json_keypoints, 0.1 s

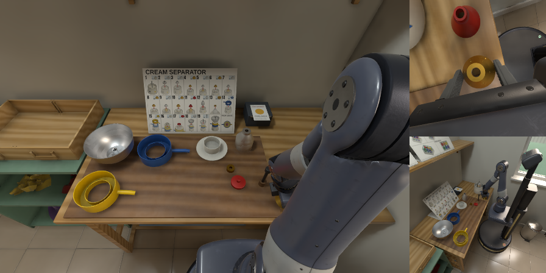R 296 -128 44, 0 -31 -95, -100 0 0, 64. Base. Head 0 48. Camera 20 153 680, 67 0 -74, 0 -100 0
{"arm": {"points": [296.4, -90.8, 158.5, 338.4, -127.8, 44.3, 254.5, -127.7, 44.3]}, "base": [0.0, 0.0, 0.000], "head": [0.003, 0.837]}

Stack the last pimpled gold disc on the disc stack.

{"arm": {"points": [306.5, -100.4, 204.0, 345.8, -138.3, 90.2, 267.3, -138.2, 90.1]}, "head": [0.004, 0.837]}
